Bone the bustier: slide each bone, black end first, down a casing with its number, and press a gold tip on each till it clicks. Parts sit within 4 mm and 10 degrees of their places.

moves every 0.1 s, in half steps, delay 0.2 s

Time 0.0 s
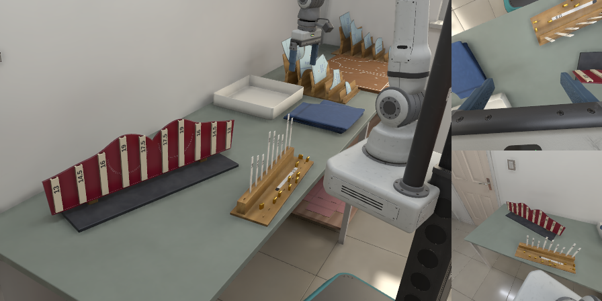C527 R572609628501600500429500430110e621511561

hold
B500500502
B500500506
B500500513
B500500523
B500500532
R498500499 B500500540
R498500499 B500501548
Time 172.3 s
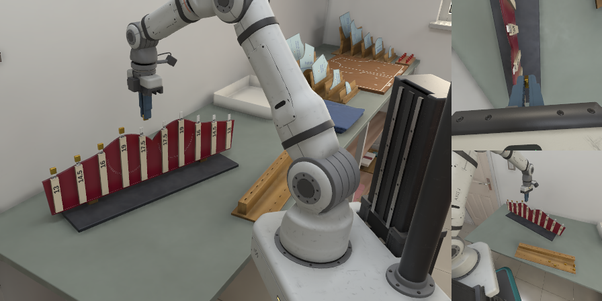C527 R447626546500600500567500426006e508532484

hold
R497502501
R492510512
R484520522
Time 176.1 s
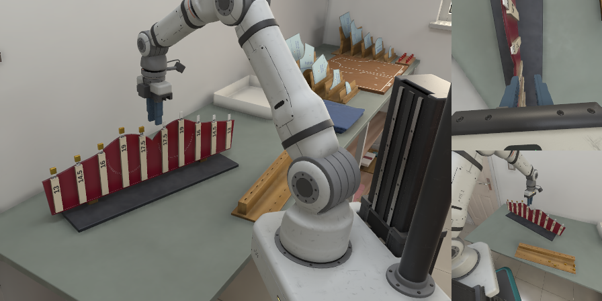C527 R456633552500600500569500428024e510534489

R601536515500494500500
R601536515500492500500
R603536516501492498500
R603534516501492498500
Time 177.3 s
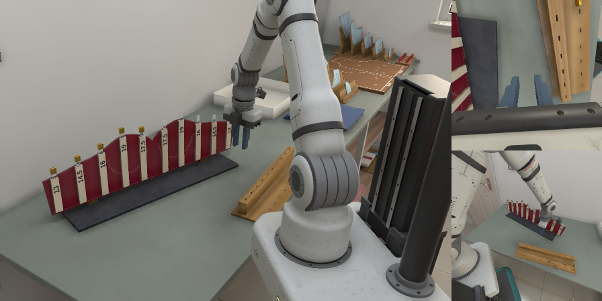C527 R520656561500600500580500440024e536531499

R601534515501492498500
R598534516501492498500
R591532513501494498500
R581528512501494498500
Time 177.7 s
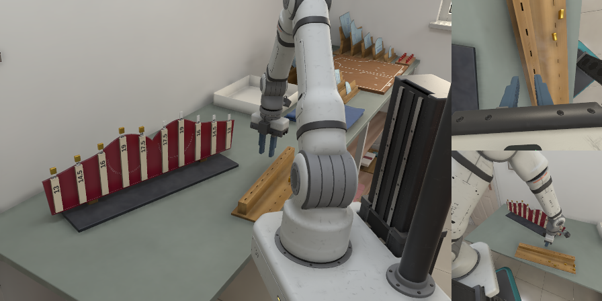C527 R542663564500600500583500445024e547534505

R555520507
R530510504500498500500
R512504502
hold
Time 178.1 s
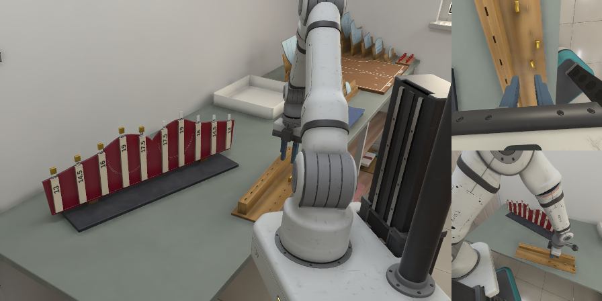C527 R558669566500600500586500448024e555538510

hold
hold
hold
R503520497
R504540495
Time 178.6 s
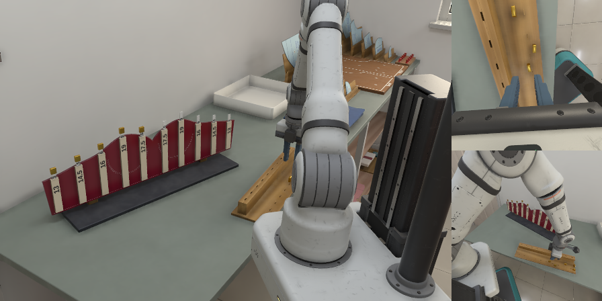C527 R560670567500600500586500448024e556538510

R506548496
R503542497
R503536497
R501534498
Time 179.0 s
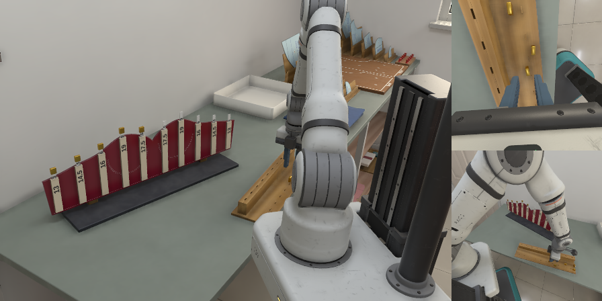C527 R560677566500600500586500448024e557542514

R500532500
R500528500
R500516500
hold
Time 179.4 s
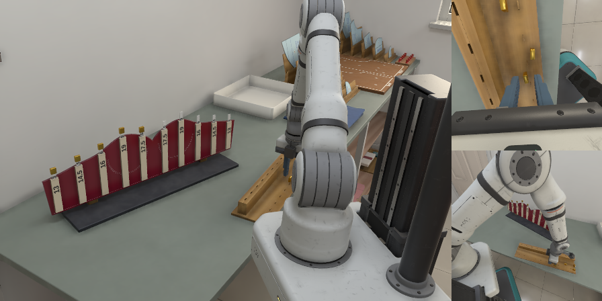C527 R561684566500600500586500448024e557547518

hold
R500498500500500500476
hold
hold
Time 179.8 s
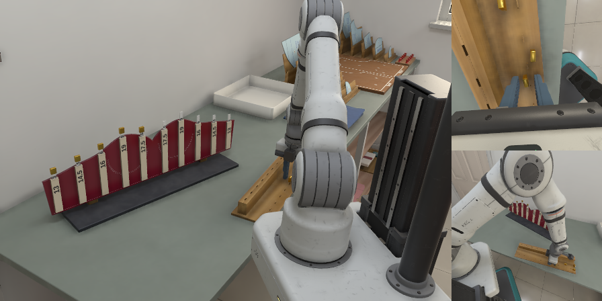C527 R561686566500600500586500448024e557548519

hold
hold
hold
hold
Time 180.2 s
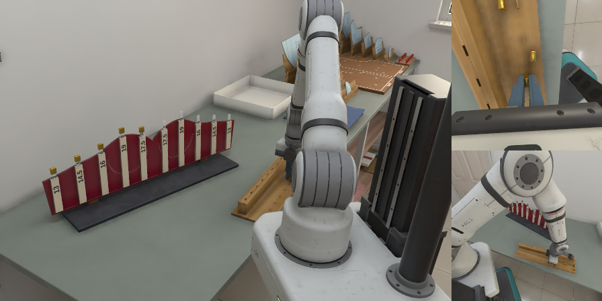C527 R561686566500600500586500448007e557548519

hold
R498476499
R496448501
R482422498
R462412493500502500500
R434422489500506500500
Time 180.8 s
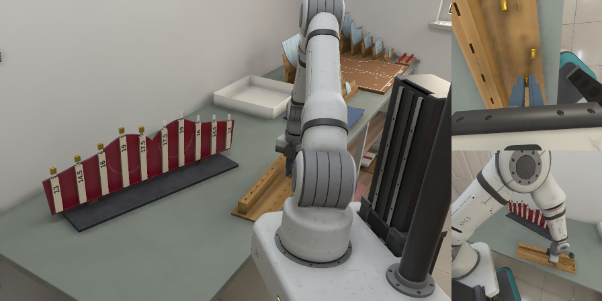C527 R560681566500600500586500448006e557545516

R414438484500508500500
R405448485500508500500
R404450483499508502500
R402450482499508502500
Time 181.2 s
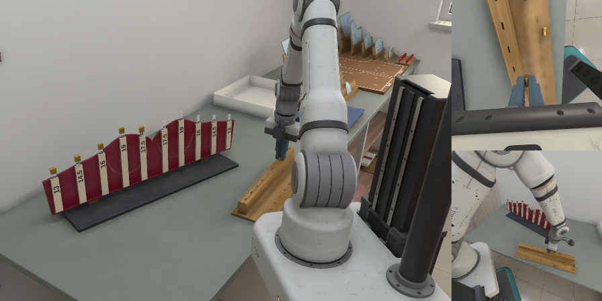C527 R548665564500600501584500445006e550534506

R402450484497508501500
R402450484498508499500
R404450484500508500500
R404450483499508502500
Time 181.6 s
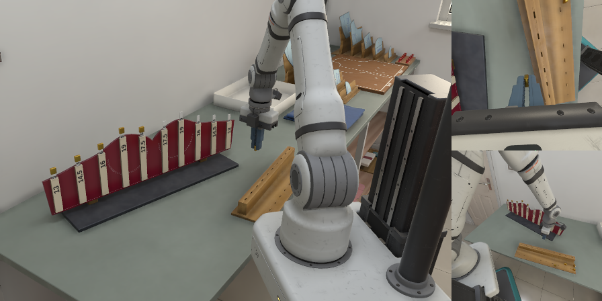C527 R527654560500600500580500441006e540529497

R402450484499508502500
R402452484499508502500
R402452484499508502500
R404452483499508502500
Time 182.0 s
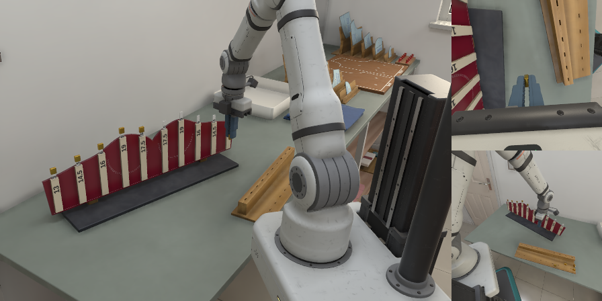C527 R507643557501600500577500436006e532526491

R404452484500508500500
R402452488500508500500
R402456495500510500500
R413468507499508502500
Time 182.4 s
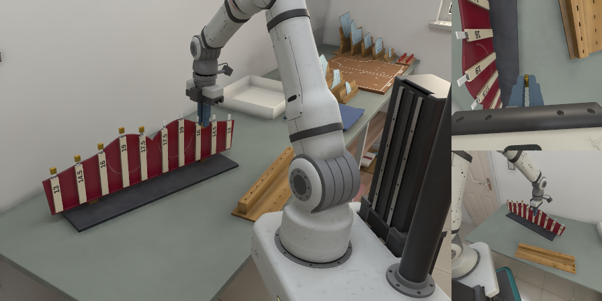C527 R486633553500600500573500431006e525525486

R425480520499506502500
R440490530499506502500
R456498529
R478500520500502500500
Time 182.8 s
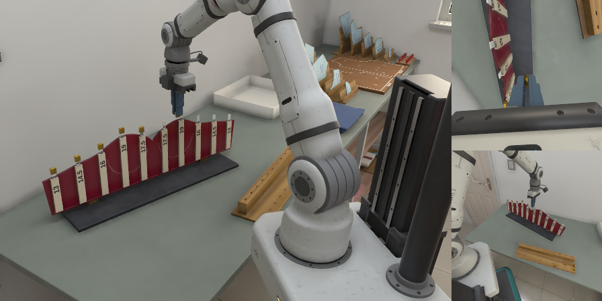C527 R468626555500600500568500427006e517529487

R493500508
hold
hold
R492510512
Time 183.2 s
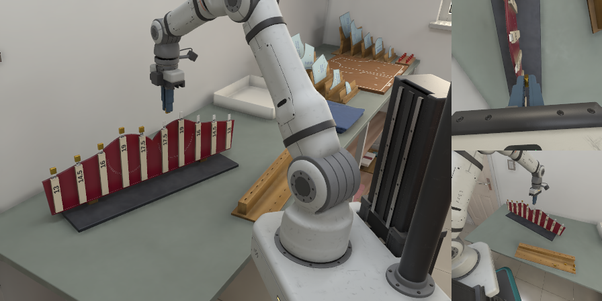C527 R462626559500600500567500426006e513533491

R482520521
R481528523
R486530516502498501500
R495528507
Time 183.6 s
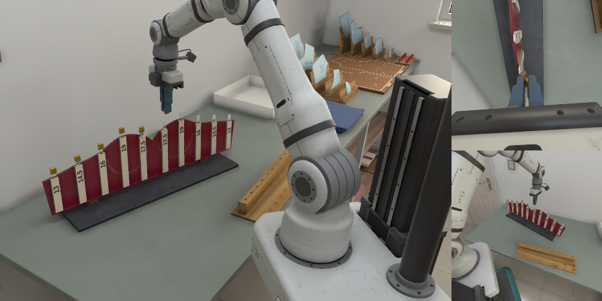C527 R460628561500600500567500426006e512535493

R499524502
R500522500
R500518500
R500510500
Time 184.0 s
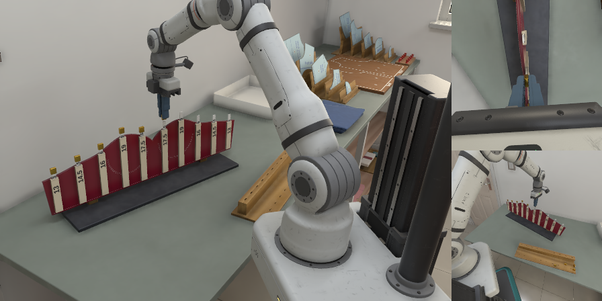C527 R458633563500600501568500426006e510538495

R500504500498500499500
hold
hold
R501510498
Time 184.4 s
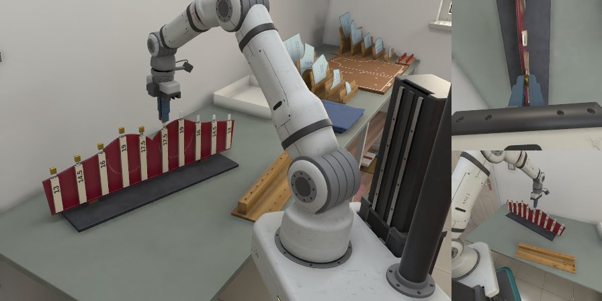C527 R458635563500600500568500426006e509539496

R501520498500502500500
R501524498
R501526498500502500500
R500520500
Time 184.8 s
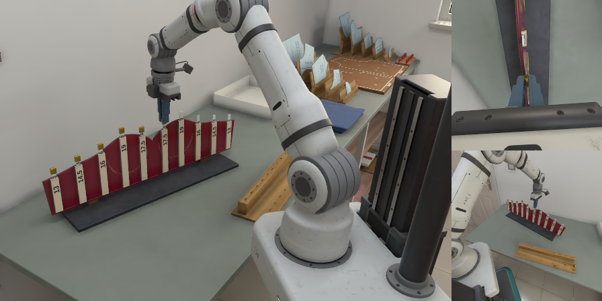C527 R458637563500600500567500426006e509540497

hold
hold
R501514498499500497510
R501510498499500497509
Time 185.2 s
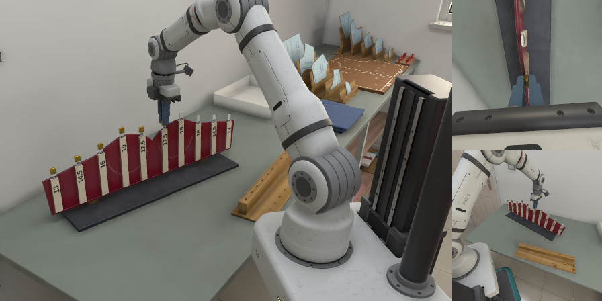C527 R458638563499600501567501425006e509540497

R500506500
R500492500
hold
R500496500
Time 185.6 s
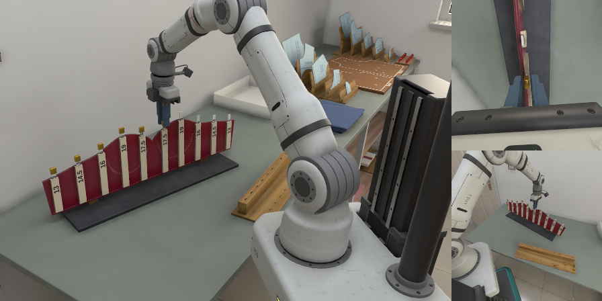C527 R458639563500600500567500425015e508540497

hold
R500492500500500500507
R500470500
R506450496
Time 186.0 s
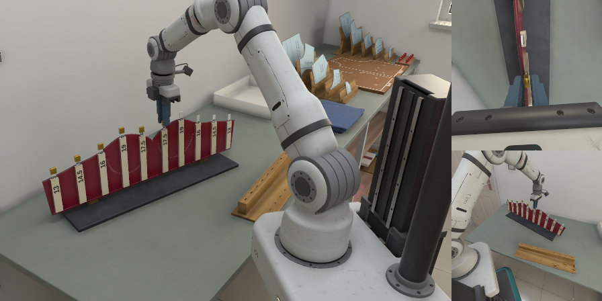C527 R458638563501600500567500425015e508540497

R532452477499498502500
R563470461500496500500
R590498469500494500500
R602522488500492500500
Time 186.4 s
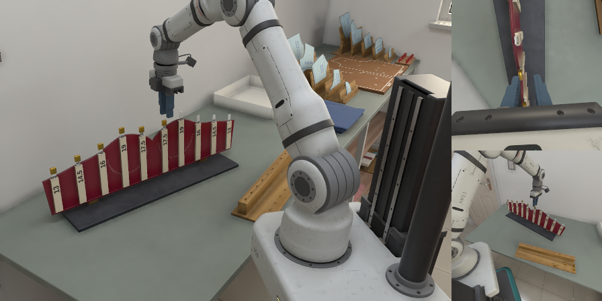C527 R462630560500600500567500426022e512535493

R605538508498494499500
R607542517498494499500
R606544519501494498500
R605544521501494498500
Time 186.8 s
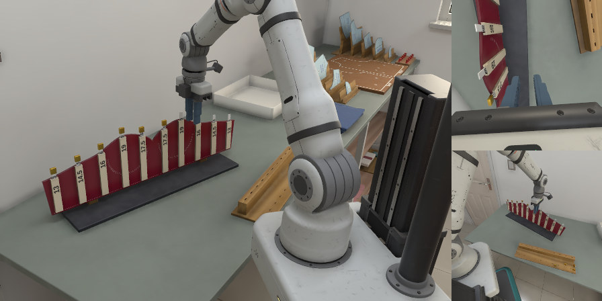C527 R484635558500600500571500429022e522528490

R605542521501492498500
R605542521500492500500
R606544519500494500500
R605544521501494498500
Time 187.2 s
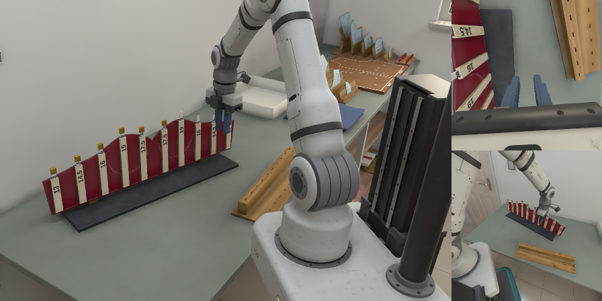C527 R506644562500600500575500433022e530528494

R605542521501494498500
R605542521501494498500
R606544519500494500500
R605544521500494500500
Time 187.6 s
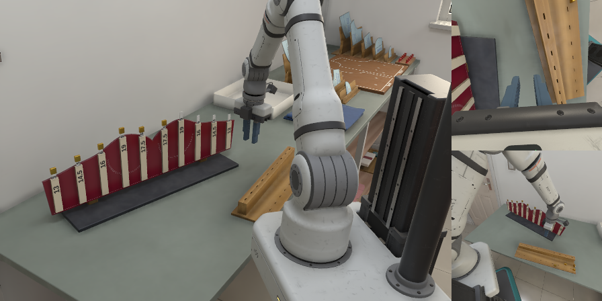C527 R528653567500600500577500437022e539531500

R605542521501494498500
R603542520503494499500
R598540518503494499500
R589536517501494498500
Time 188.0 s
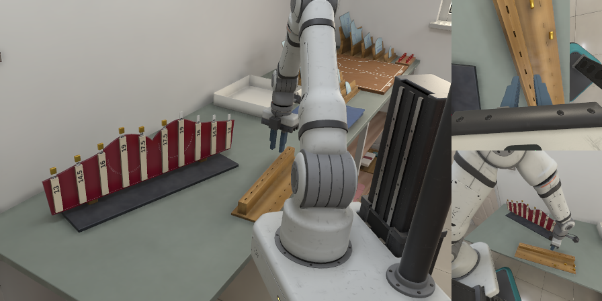C527 R551663571500600500580500440022e550536507

R564526512
R536516507500498500500
R514506503
hold
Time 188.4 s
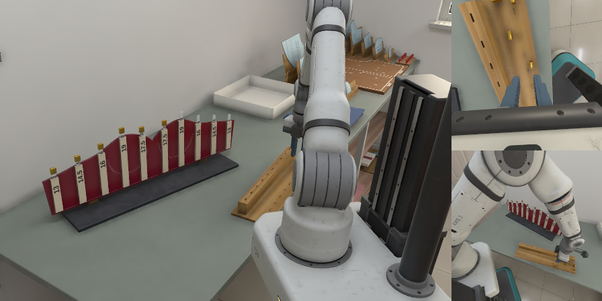C527 R567669574500600500582500443022e560541513

hold
hold
hold
R503520497
R505540493500502500500
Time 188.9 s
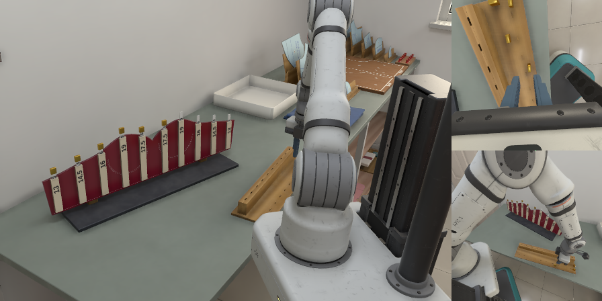C527 R568670574500600500582500443022e561542513

R505548493
R501542496
R501538498
R500534500
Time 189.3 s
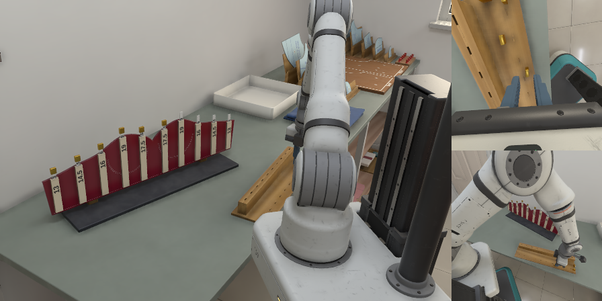C527 R569678573500600500582500443022e562545516

R501532498
R501526498
R500516500
hold
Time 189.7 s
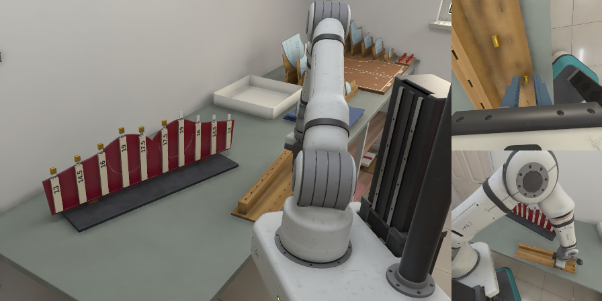C527 R569685573500600500582500443022e562550520

hold
R500500500500500500478
R500500500
hold
hold
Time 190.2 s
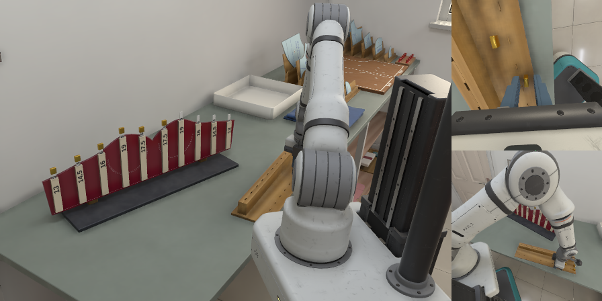C527 R569686573500600500582500443022e562552521

hold
hold
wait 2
R500474500
R496446499
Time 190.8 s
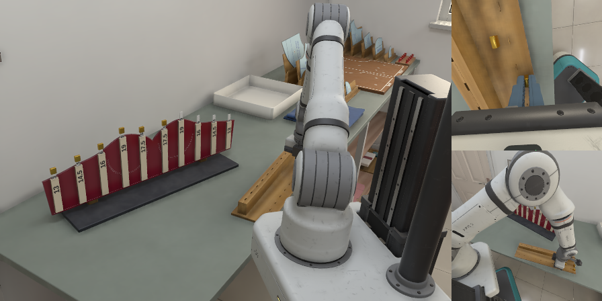C527 R569686573500600500582500443006e562552521

R482422498500502500500
R463414495
R439420493500504500500
R419432488500506500500
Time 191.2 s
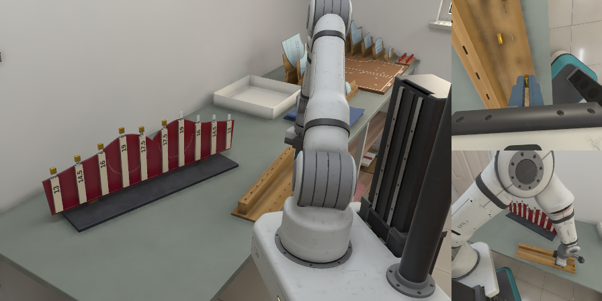C527 R568677572500600500582500442006e561545516

R409442487500506500500
R407446488498506499500
R407448488497506501500
R407446488499506502500
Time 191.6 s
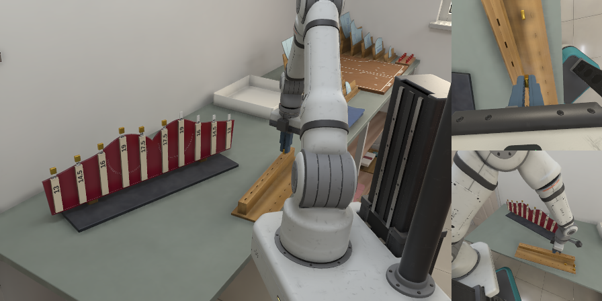C527 R552661571500600501580500439006e552535507

R407446488499506502500
R405446485500506500500
R405448487500506500500
R407446488499506502500
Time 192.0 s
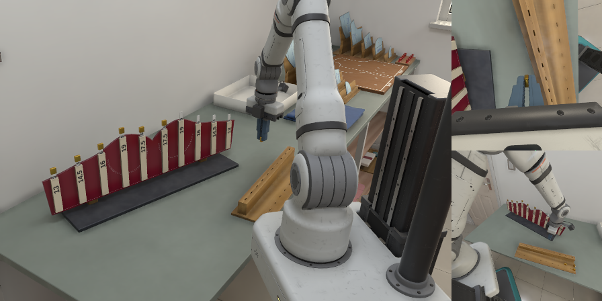C527 R532650568500600500577500436006e543530500

R407446488499506502500
R407446488499508502500
R405448487500506500500
R407448488500506500500
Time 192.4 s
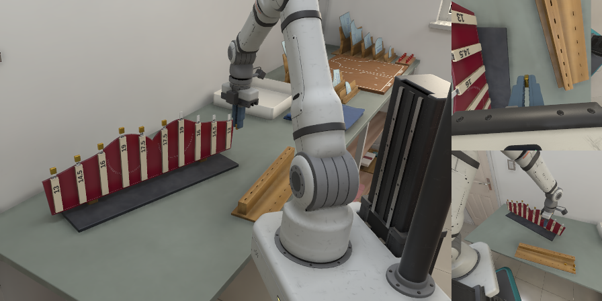C527 R512639565500600500574500432006e535527493

R405450491499506502500
R407452498499506502500
R415464512500506500500
R426478522500506500500
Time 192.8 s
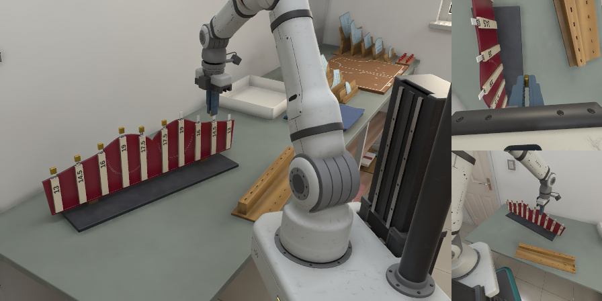C527 R492627563500600500570500429006e528526489

R442490530499504502500
R459498530499502502500
R479500518500502500500
R492500506
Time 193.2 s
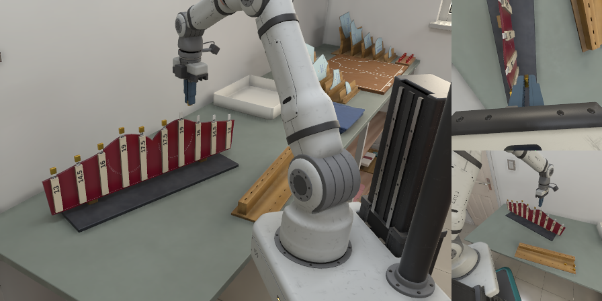C527 R477622567500600500567500426006e521531493

hold
hold
R492510512
R484522522500502500500
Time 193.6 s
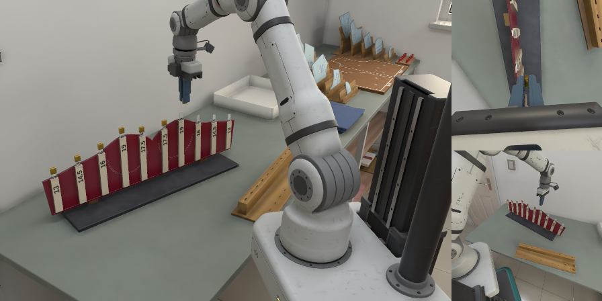C527 R474622569500600500567500425006e519533495

R481530523
R486530516
R493526508
R499524504
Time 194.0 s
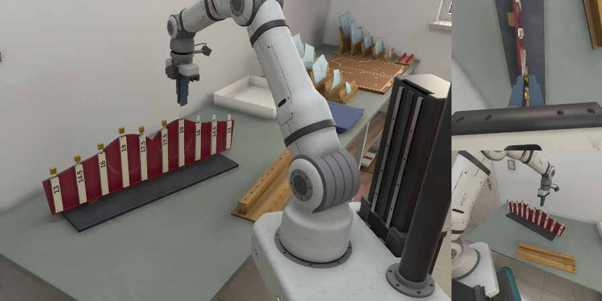C527 R471626573501600500566500425006e516537498

R502522501
R501518498
R501510498
R500504500
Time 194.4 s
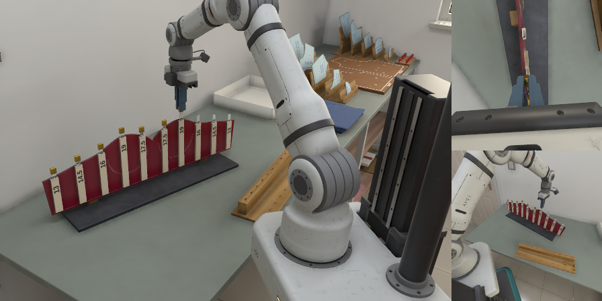C527 R470631574500600500566500425006e515539500

hold
hold
R500510500
R500518500
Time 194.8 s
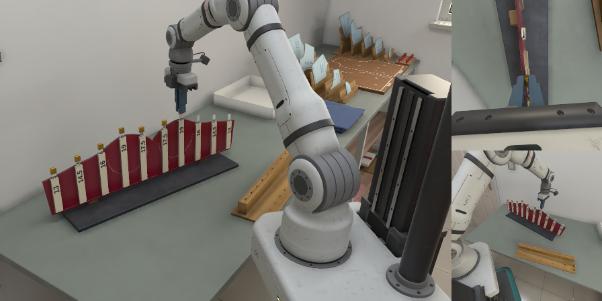C527 R470632574500600500566500425006e515539501

R500522500500498500500
R502524501
R502518501
hold
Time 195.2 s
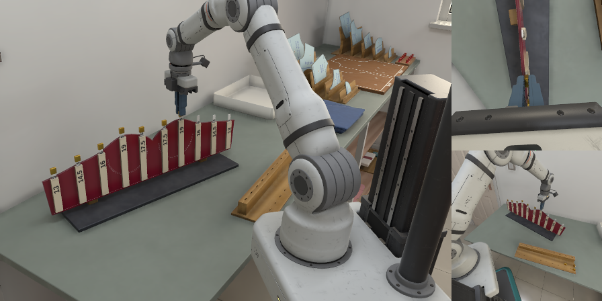C527 R470634574500600501567500425006e514540501

hold
R500514500498500499510
R500510500498500499509
R500506500
R500500500
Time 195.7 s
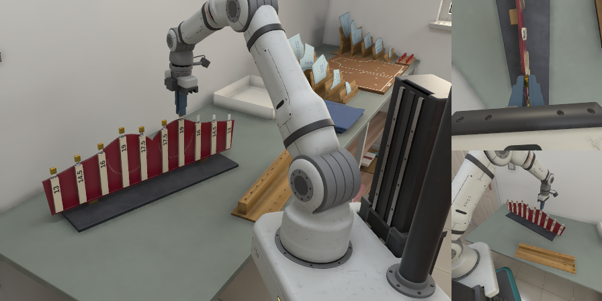C527 R470634574500600500567501425007e515540501

R501492498
hold
hold
R500494500500500500503
